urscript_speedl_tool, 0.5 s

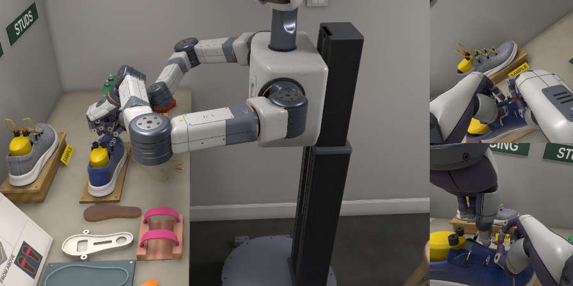R -367 757 1220, -44 76 -48, -90 -36 25, 0, tips 18 37 106, 23 52 108, 6 45 63, -10 43 56, -22 42 51. L -360 727 1191, -3 100 8, 100 2 2, 4, tips 15 -33 124, 16 -60 125, 7 -44 73, -10 -41 65, -21 -39 59. Base. Camera 870, -1 54 84, 100 1 0

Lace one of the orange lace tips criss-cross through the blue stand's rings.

speedl(in_tool([-0.033, -0.054, -0.008, -0.41, -0.35, -0.02]), a=5) # right
rq_move(255) # right
set_thumb([0.002, 0.003, 0.000]) # right
set_index([0.000, 0.000, 0.000]) # right
set_middle([0.000, 0.000, 0.000]) # right
set_ring([0.000, 0.000, 0.000]) # right
set_little([0.000, 0.000, 0.000]) # right
speedl(in_tool([-0.014, 0.044, 0.008, 0.18, 0.22, 0.12]), a=5) # left
rq_move(244) # left
set_thumb([0.000, 0.000, 0.000]) # left
set_index([0.000, 0.000, 0.000]) # left
set_middle([0.000, 0.000, 0.000]) # left
set_ring([0.000, 0.002, 0.002]) # left
set_little([0.000, 0.000, 0.000]) # left
set_base([0.000, 0.000, 0.000])
